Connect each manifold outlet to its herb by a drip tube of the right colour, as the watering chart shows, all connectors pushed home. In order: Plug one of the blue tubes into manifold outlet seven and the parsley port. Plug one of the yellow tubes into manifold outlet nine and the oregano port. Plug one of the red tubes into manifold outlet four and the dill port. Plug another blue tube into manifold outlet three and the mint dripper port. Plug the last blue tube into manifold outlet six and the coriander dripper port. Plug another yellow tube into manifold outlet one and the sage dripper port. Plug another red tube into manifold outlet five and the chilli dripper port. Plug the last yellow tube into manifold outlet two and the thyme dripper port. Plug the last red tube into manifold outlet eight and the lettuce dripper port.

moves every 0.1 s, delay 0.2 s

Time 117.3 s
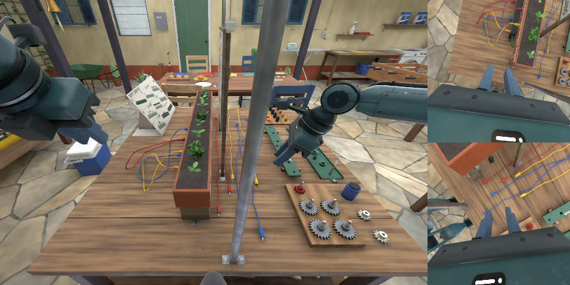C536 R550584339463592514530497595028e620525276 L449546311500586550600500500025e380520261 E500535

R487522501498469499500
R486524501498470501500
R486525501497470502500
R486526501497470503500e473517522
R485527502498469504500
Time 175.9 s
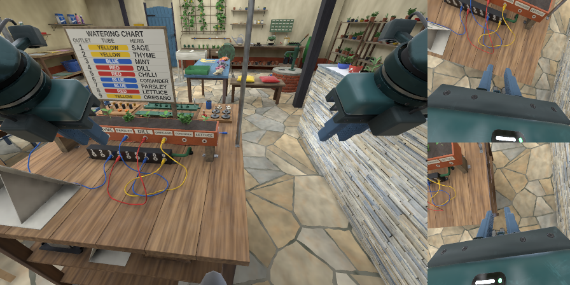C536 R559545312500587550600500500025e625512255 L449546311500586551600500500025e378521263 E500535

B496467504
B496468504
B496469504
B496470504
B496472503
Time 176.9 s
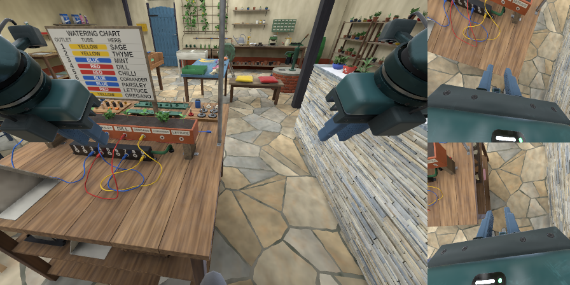C536 R559545312500587550600500500025e625511255 L449546311500586551600500500025e379521262 E500535

B498481502
B498482502
B498485502
B498486502
B498488501
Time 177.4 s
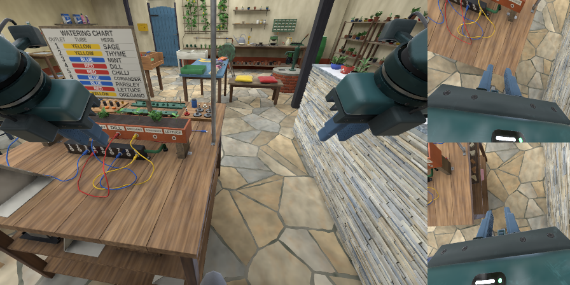C536 R559545312500587550600500500025e626512255 L449546311500586551600500500025e379521262 E500535

B499490501
B499492501
B499493501
B499495501
hold
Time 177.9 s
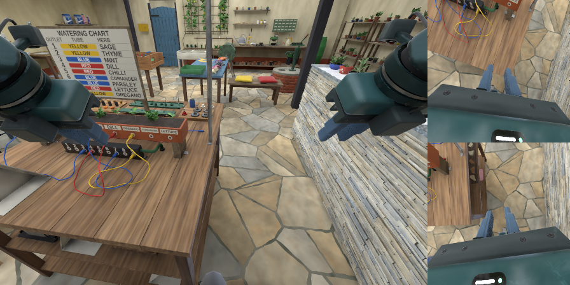C536 R559545312500587550600500500025e626511255 L449546311500586551600500500025e380521262 E500535

hold
R499500500
hold
hold
hold
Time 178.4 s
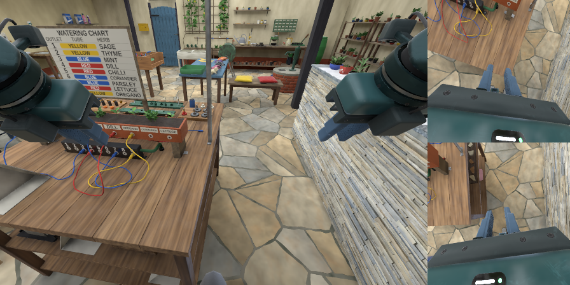C536 R559545312500587550600500500025e627512255 L449546311500586551600500500025e380521262 E500535

hold
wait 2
B501498502
B503495505
B505493507
B506491509
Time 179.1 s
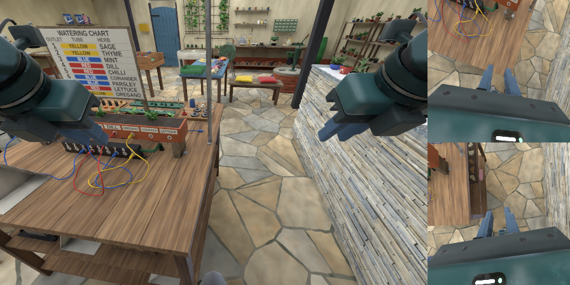C536 R559545312500587550600500500025e627512255 L449546311500586551600500500025e380521262 E500535

B508489512
B509486514
B511484516
B512482518
B514480521
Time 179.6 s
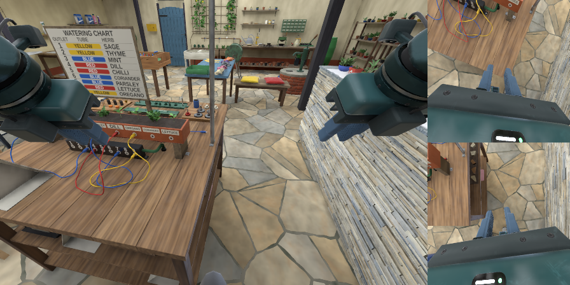C536 R559545312500587550600499500025e626511254 L449546311500586551600500500025e380521262 E500535

B515478523
B516477525
B517475526
B519473528
B520471530
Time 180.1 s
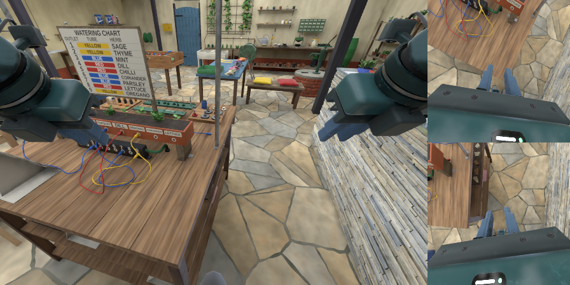C536 R559545312500587550600500500025e626511253 L449546311500586551600500500025e379521263 E500535

B521470532
B522468533
B524467535
B525465536
B525464537
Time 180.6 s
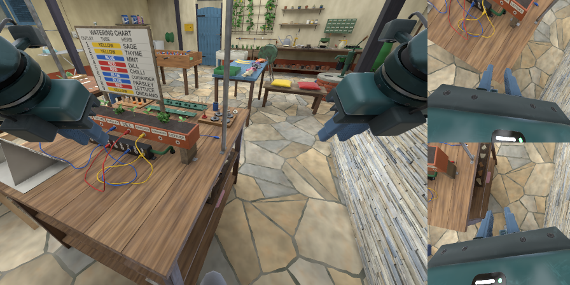C536 R559545312500587550600500500025e625512253 L449546311500586551600500500025e379521263 E500535

B526463538
B527463540
B528462541
B528461541
B528460542
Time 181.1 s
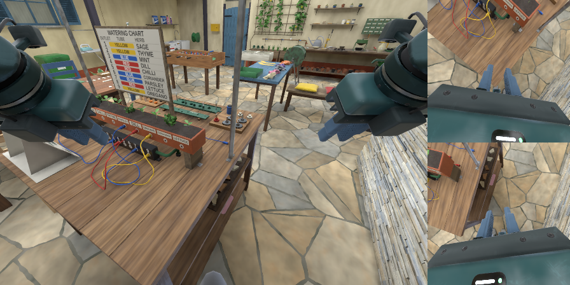C536 R559545312500587550600500500025e625511252 L449546311500586551600500500025e379521263 E500535

B529459542
B529459543
B529459543
B529459543
B530459543
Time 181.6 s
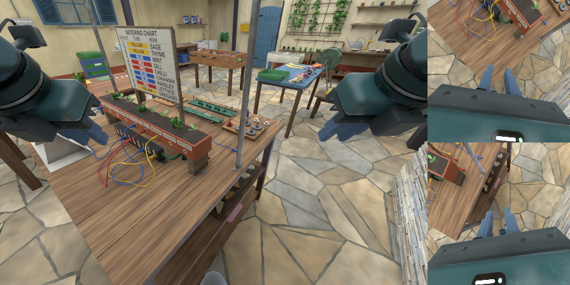C536 R559545312500587550600500500025e625511252 L449546311500586551600500500025e379521263 E500535

B530459543
B529459543
B529460543
B529460543
B528460542
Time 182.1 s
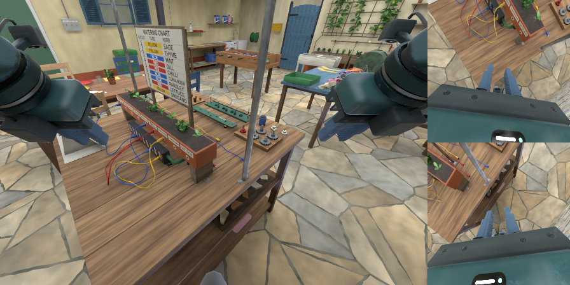C536 R559545312500587550600500500025e625511252 L449546311500586551600500500025e379521263 E500535

B527461540
B527462539
B526463539
B526464538
B525465537
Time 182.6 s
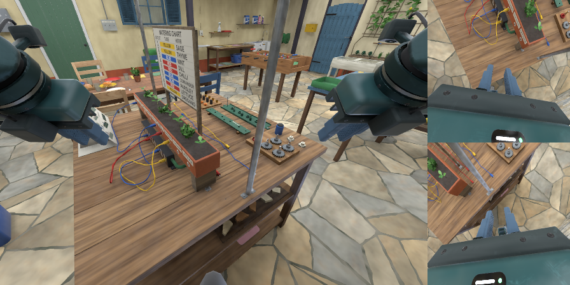C536 R559545312500587550600500500025e625511252 L449546311500586551600500500025e379521263 E500535

B524467535
B522468534
B521469532
B520471530
B520472528
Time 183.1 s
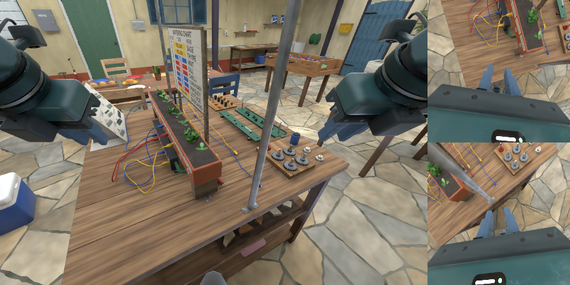C536 R559545312500587550600500500025e625511253 L449546311500586551600500500025e379521263 E500535

B518474527
B517476525
B515478523
B514480521
B512482520
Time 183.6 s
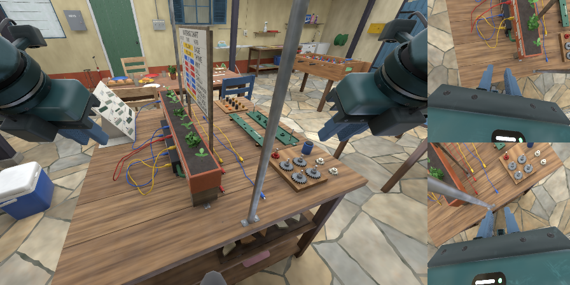C536 R559545312500587550600500500025e626511253 L449546311500586551600500500025e379521262 E500535

B511484517
B510485515
B508488512
B506490510
B505493507
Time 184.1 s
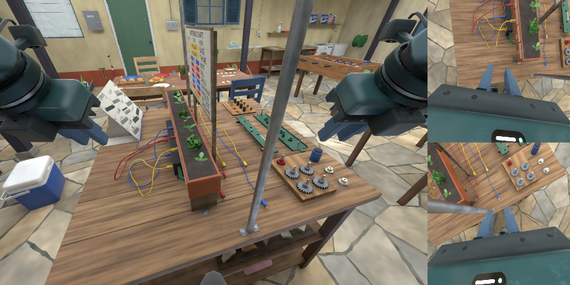C536 R559545312500587550600500500025e626511254 L449546311500586551600500500025e380521262 E500535

B504495505
B502497503
hold
hold
hold
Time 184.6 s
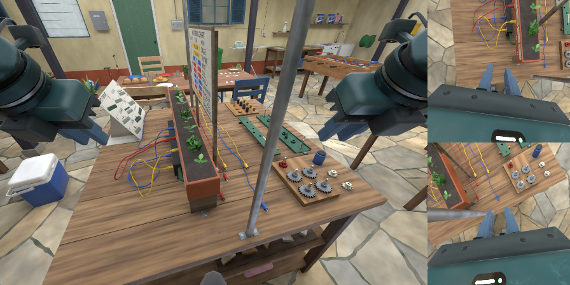C536 R559545312500587550600500500025e627511255 L449546311500586551600500500025e380521262 E500535

hold
hold
hold
R499502500500497500505
R498506501500492499500
R497511503499486499500
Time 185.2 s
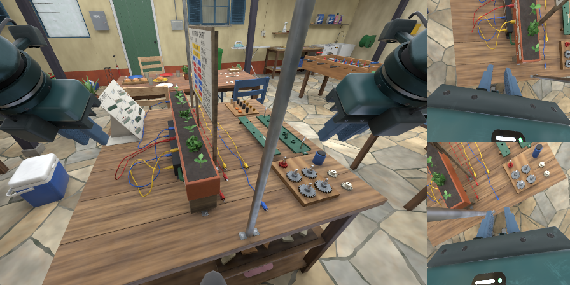C536 R559545312500587550600500500025e627512255 L449546311500586551600500500025e380521262 E500535

R496514503498481499500
R494518504498476498500
R493521504498472498500
R493522504498470498500
R494522503498470498500e505514499
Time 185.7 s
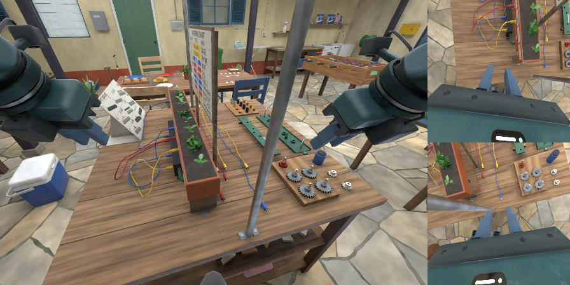C536 R557551313489588547596498527030e629517255 L449546311500586551600500500025e380521262 E500535

R494522503498469498500e504511500
R494522503498470498500e502509503
R494522503498470498500
R495522503498470498500
R495522503499469498500
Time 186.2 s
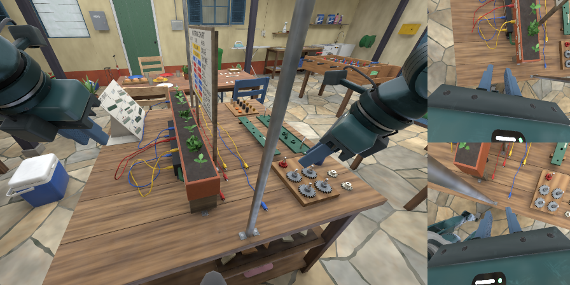C536 R554562315470590532568496573030e632524256 L449546311500586551600500500025e380521262 E500535

R495522502499469497500
R496522502498470497500
R496522502498470498500e491501518
R497523503498470498500
R497523505499470499500
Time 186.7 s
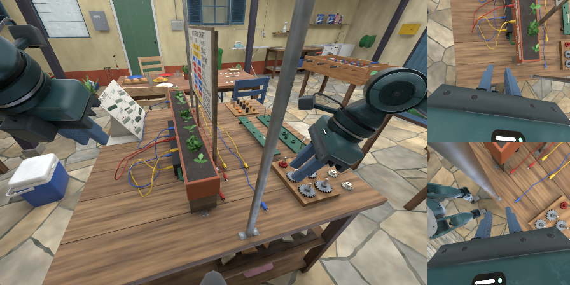C536 R551574316463592510520497598030e629528263 L449546311500586551600500500025e380521262 E500535

R498525509498470500500
R499527512498470500500
R500530516498470501500
R501531519497470502500e477512530
R502532521497470503500e473512531
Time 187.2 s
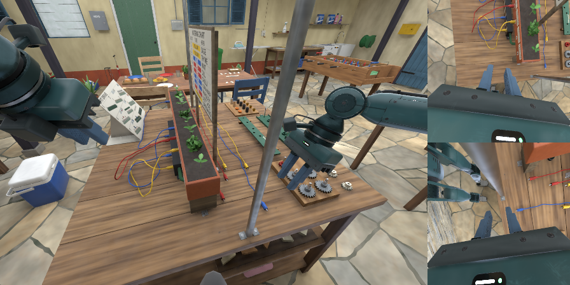C536 R550586320465593487467501594030e623531275 L449546311500586551600500500025e380521262 E500535

R502532522497470503500
R502532522498470503500
R502532522498470503500
R502532522498470503500
R503532522497471503500
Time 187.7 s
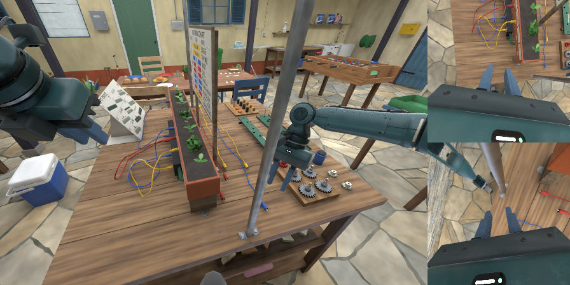C536 R551603331474590464423503564030e608539291 L449546311500586551600500500025e380521262 E500535

R503533520498474502500e457521520
R503534516499479502500e460520516
R502535511499485501500
R502536507500491501500
R501534503
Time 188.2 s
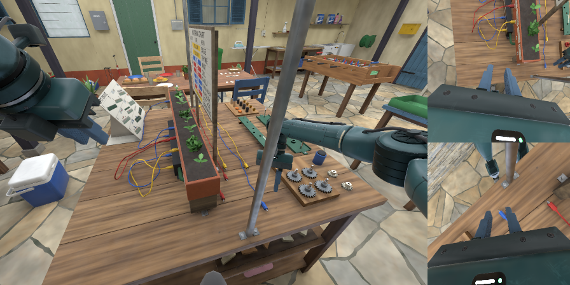C536 R552620341490587451402500521030e587551302 L449546311500586551600500500025e380521262 E500535

R501529501
R500521500
R500514501
R500507501
hold
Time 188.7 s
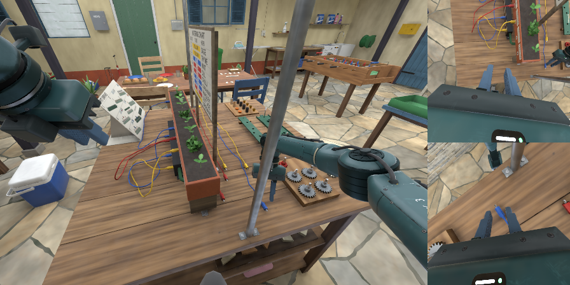C536 R552636343493587450401500513030e578562303 L449546311500586551600500500025e380521262 E500535

hold
hold
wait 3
R500505499
R499510499499500499500
R499513499
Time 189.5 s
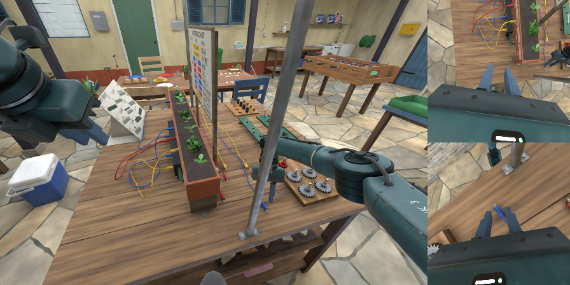C536 R552638343493587451401500513030e577563303 L449546311500586551600500500025e380521262 E500535

R499511500
R501509500
R500507500
hold
hold
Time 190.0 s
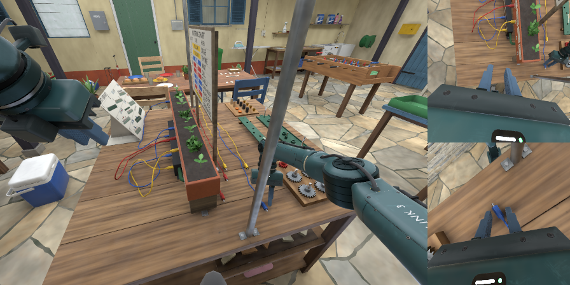C536 R552643343494586450401501513030e572567303 L449546311500586551600500500025e380521262 E500535

hold
R500500500500500500470
hold
R500500500
hold
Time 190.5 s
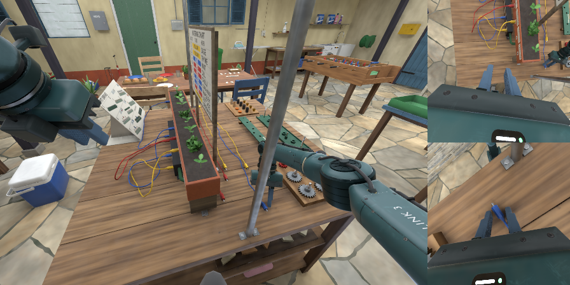C536 R552644343494586450401501513025e571568303 L449546311500586551600500500025e380521262 E500535

hold
hold
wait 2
R500495499
R501489498
R502480497e522481500
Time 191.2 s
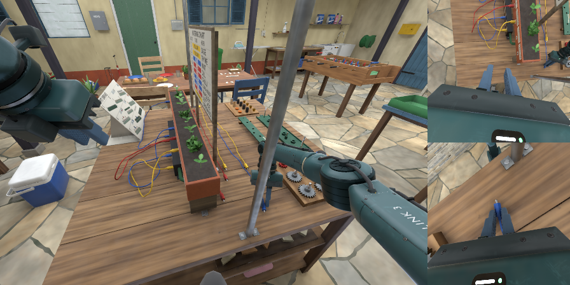C536 R552644343494586450401501513013e571568303 L449546311500586551600500500025e380521262 E500535

R501473494500502501500e527476501
R501464492500507501500
R502458490500513500500
R502453488500522500500
R502452486500529500500
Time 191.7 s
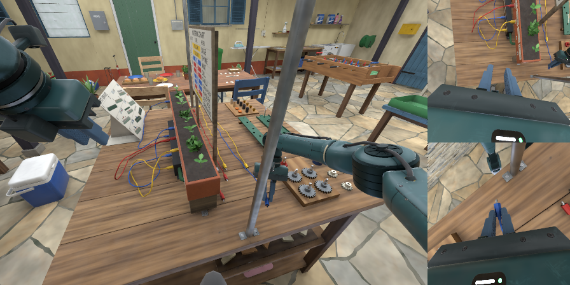C536 R553630340490587451402500520013e584558302 L449546311500586551600500500025e380521262 E500535

R502451486500534501500e549472475 Le500500500
R502449486499537501500e546471470
R502449486499538501500e544473465
R502448487499538501500
R503447488499538502500
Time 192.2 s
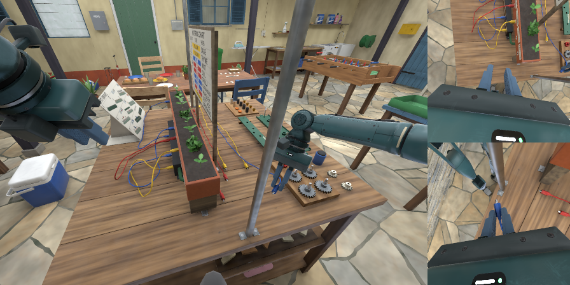C536 R554605333465587464428499569013e608543291 L449546311500586551600500500025e380521262 E500535

R503444488499538504500
R503442488500538506500e530486454
R504439489500538507500e525488455
R504439490500538508500e521492456
R505438490500537508500e516495461
